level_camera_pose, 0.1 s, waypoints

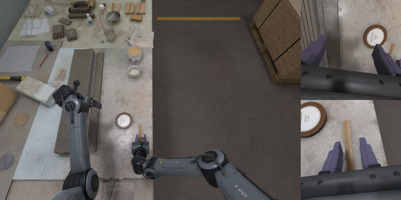R -56 912 191, -2 65 76, 100 0 2, 36. L -326 743 326, 13 97 19, 99 -12 -8, 94. Base. Head 0 64. Camera 949, 0 90 44, 100 0 0
R486728298498565576600500502036 L418686332513597519599488492094 B500500500 E500500

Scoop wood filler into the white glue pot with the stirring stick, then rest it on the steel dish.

R485729298498565576600500503036 E505500
